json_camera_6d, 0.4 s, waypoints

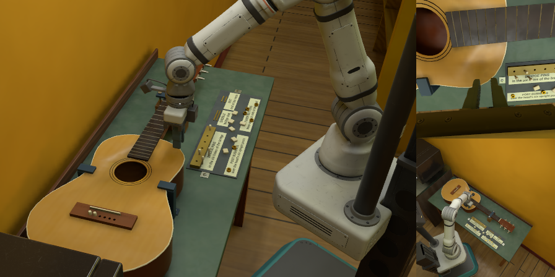R -77 6 1294, -5 79 61, 24 -58 78, 18. Base. Camera 940, 5 -79 -61
{"arm": {"position": [-0.077, 0.006, 1.294], "rotation": [-0.968, -0.188, 0.164, 0.245, -0.578, 0.778], "gripper": 0.018}, "base": [0.000, 0.000, 0.000]}

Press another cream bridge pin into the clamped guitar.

{"arm": {"position": [-0.012, -0.011, 1.398], "rotation": [-0.968, -0.187, 0.166, 0.245, -0.583, 0.775], "gripper": 0.018}, "base": [0.000, 0.000, 0.000]}
